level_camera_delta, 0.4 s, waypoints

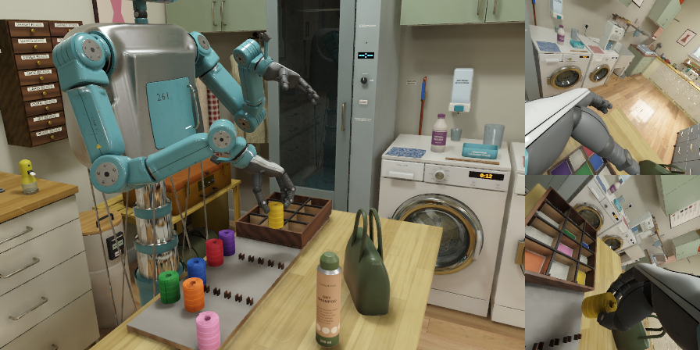R 23 401 982, 19 95 -26, 89 -5 46, 33, tips 15 22 124, 21 70 125, 4 70 125. L 108 157 1251, 34 45 -83, -78 -35 -51, 96, tips 15 12 123, 21 -106 124, 4 -106 125. Base. Camera 551, -1 31 95, 100 2 0

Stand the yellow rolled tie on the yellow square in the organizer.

R551515570500482500486t501513497i500491498m500496499 L500500500 B500500500
